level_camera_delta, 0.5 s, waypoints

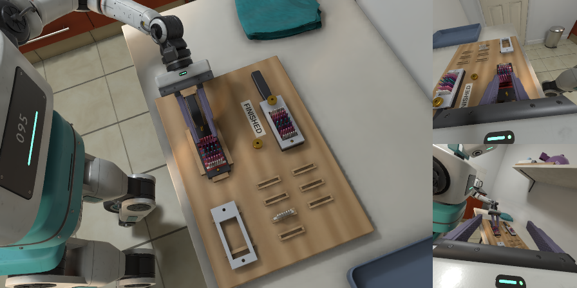R -195 518 -24, 19 7 98, 95 -27 -17, 128. L -102 777 388, 29 55 -79, -94 0 -34, 33. Camera 849, -9 90 42, 100 10 0

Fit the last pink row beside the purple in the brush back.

R500500500500500500500 L500503500500500499496
